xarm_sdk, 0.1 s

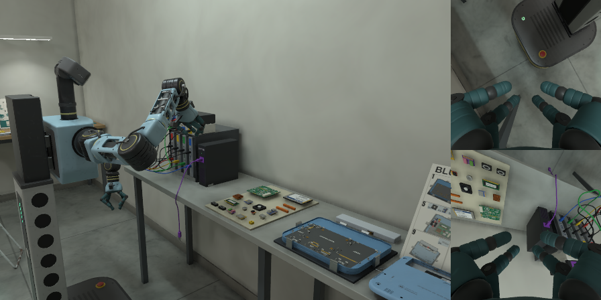R 433 -336 1056, 50 19 -85, -34 94 1, 36, tips 19 -26 111, 19 26 111, -19 18 131, -19 -19 131. L 276 197 604, -11 -29 -95, -87 49 -5, 37, tips 19 27 111, 19 -26 111, -19 -18 131, -19 18 131. Base. Camera -317 -1495 1324, 60 77 -24, 79 -62 -1
right.set_servo_cartesian([433.0, -336.4, 1055.7, 179.6, 32.1, -160.1])
right.set_gripper_position(277)
right.move_thumb(18.6, -26.2, 110.6)
right.move_index(18.6, 26.4, 110.7)
right.move_middle(-18.6, 18.0, 130.9)
right.move_ring(-18.6, -18.6, 131.2)
left.set_servo_cartesian([276.2, 197.5, 603.9, -176.9, -17.7, -120.4])
left.set_gripper_position(279)
left.move_thumb(18.6, 26.6, 111.1)
left.move_index(18.6, -26.3, 110.9)
left.move_middle(-18.6, -18.1, 131.1)
left.move_ring(-18.6, 18.3, 131.3)
base.move(0.0, 0.0, 0.0)

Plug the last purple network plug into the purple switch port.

right.set_servo_cartesian([432.7, -336.8, 1055.5, 179.7, 32.0, -160.1])
right.set_gripper_position(278)
right.move_thumb(18.5, -26.3, 110.6)
right.move_index(18.6, 26.6, 110.8)
right.move_middle(-18.6, 18.3, 130.3)
right.move_ring(-18.6, -18.4, 130.9)
left.set_servo_cartesian([261.6, 141.4, 546.9, -178.1, -22.0, -106.8])
left.set_gripper_position(283)
left.move_thumb(18.6, 26.7, 111.2)
left.move_index(18.6, -26.8, 111.4)
left.move_middle(-18.6, -18.0, 131.2)
